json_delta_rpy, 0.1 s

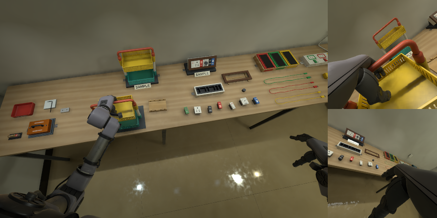R 481 -485 324, 0 0 -100, 100 0 0, 96, tips 15 -12 123, 26 105 124, 5 106 125, -16 106 122, -40 102 103. L 436 403 213, 15 9 -99, -86 -47 -17, 41, tips 15 -18 124, 23 -74 126, 5 -75 125, -13 -75 122, -34 -74 109. Base. Head 20 66. Camera 216 20 936, 38 14 -91, 34 -94 0

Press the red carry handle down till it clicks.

{"left": {"position": {"x": -1.8, "y": -0.7, "z": 13.6}, "grip": 0.35, "thumb": {"thumb_x": 0.0, "thumb_y": -1.0, "thumb_z": 0.0}, "middle": {"middle_x": 0.0, "middle_y": 1.6, "middle_z": 0.0}, "ring": {"ring_x": 0.1, "ring_y": 1.5, "ring_z": 0.0}}}
